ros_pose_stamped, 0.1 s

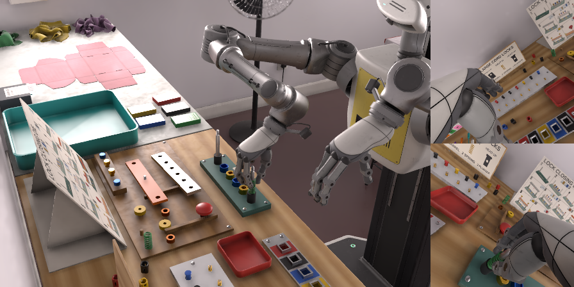R 516 -21 79, 4 1 -100, 100 0 4, 12, tips 16 35 134, 26 62 136, 7 64 135, -11 47 60. L 518 320 296, 0 0 -100, -100 0 0, 104, tips 9 10 133, 25 -112 135, 7 -113 135, -11 -113 131. Base. Camera 1088 926 882, -37 -76 -53, -90 44 0
right_pose: {position: {x: 0.5156, y: -0.0215, z: 0.0795}, orientation: {x: 0.707, y: 0.707, z: 0.017, w: 0.010}}
right_gripper: {position: 0.0119}
right_thumb: {thumb_x: 0.0160, thumb_y: 0.0350, thumb_z: 0.1342}
right_index: {index_x: 0.0259, index_y: 0.0619, index_z: 0.1359}
right_middle: {middle_x: 0.0072, middle_y: 0.0642, middle_z: 0.1355}
right_ring: {ring_x: -0.0107, ring_y: 0.0470, ring_z: 0.0601}
left_pose: {position: {x: 0.5182, y: 0.3198, z: 0.2959}, orientation: {x: 0.707, y: -0.707, z: -0.001, w: 0.001}}
left_gripper: {position: 0.1037}
left_thumb: {thumb_x: 0.0088, thumb_y: 0.0099, thumb_z: 0.1331}
left_index: {index_x: 0.0249, index_y: -0.1125, index_z: 0.1348}
left_middle: {middle_x: 0.0065, middle_y: -0.1126, middle_z: 0.1353}
left_ring: {ring_x: -0.0114, ring_y: -0.1131, ring_z: 0.1313}
base: {forward: 0.0000, left: 0.0000, turn_left: 0.000}

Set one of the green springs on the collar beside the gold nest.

right_pose: {position: {x: 0.5163, y: -0.0215, z: 0.0796}, orientation: {x: 0.707, y: 0.707, z: 0.017, w: 0.010}}
right_gripper: {position: 0.0129}
right_thumb: {thumb_x: 0.0160, thumb_y: 0.0342, thumb_z: 0.1342}
right_index: {index_x: 0.0258, index_y: 0.0626, index_z: 0.1357}
right_middle: {middle_x: 0.0071, middle_y: 0.0649, middle_z: 0.1353}
left_pose: {position: {x: 0.5182, y: 0.3195, z: 0.2961}, orientation: {x: 0.707, y: -0.707, z: -0.001, w: 0.001}}
base: {forward: -0.0001, left: 0.0000, turn_left: 0.000}
